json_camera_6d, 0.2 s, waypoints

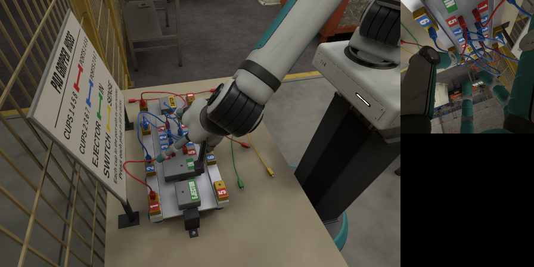R -14 -15 613, -27 9 96, -39 -92 -2, 41, tips 0 -29 147, 112 -37 130, 17 23 147, -17 23 146, -113 -36 129. Base. Camera 668, 1 -69 -73
{"arm": {"position": [-0.014, -0.015, 0.613], "rotation": [-0.882, 0.378, -0.282, -0.388, -0.921, -0.020], "gripper": 0.041, "thumb": [0.000, -0.029, 0.147], "index": [0.112, -0.037, 0.130], "middle": [0.017, 0.023, 0.147], "ring": [-0.017, 0.023, 0.146], "little": [-0.113, -0.036, 0.129]}, "base": [0.000, 0.000, 0.000]}

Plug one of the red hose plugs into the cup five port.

{"arm": {"position": [0.025, -0.059, 0.603], "rotation": [-0.759, 0.575, -0.306, -0.627, -0.773, 0.102], "gripper": 0.040, "thumb": [0.000, -0.028, 0.147], "index": [0.114, -0.037, 0.127], "middle": [0.016, 0.022, 0.147], "ring": [-0.016, 0.022, 0.147], "little": [-0.112, -0.036, 0.130]}, "base": [0.000, 0.000, 0.000]}
